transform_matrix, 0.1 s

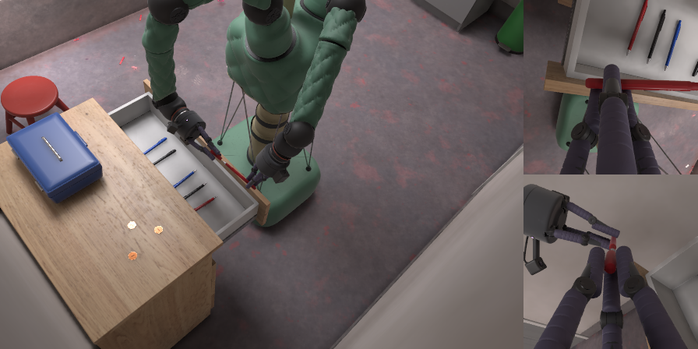R 207 -499 902, 100 0 -8, -3 -96 -29, 13. L 333 -463 862, -22 -37 -90, -63 -65 42, 14. Camera 749 -964 1931, -33 43 -84, 67 73 11
right matrix: 0.076 -0.028 0.997 0.207 -0.293 -0.956 -0.005 -0.499 0.953 -0.291 -0.081 0.902; gripper: 0.013
left matrix: 0.748 -0.626 -0.221 0.333 -0.658 -0.655 -0.373 -0.463 0.089 0.424 -0.901 0.862; gripper: 0.014

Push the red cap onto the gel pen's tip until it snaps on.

right matrix: 0.079 -0.029 0.996 0.213 -0.293 -0.956 -0.005 -0.498 0.953 -0.292 -0.084 0.899; gripper: 0.000
left matrix: 0.748 -0.626 -0.221 0.327 -0.658 -0.655 -0.373 -0.465 0.089 0.424 -0.901 0.865; gripper: 0.000
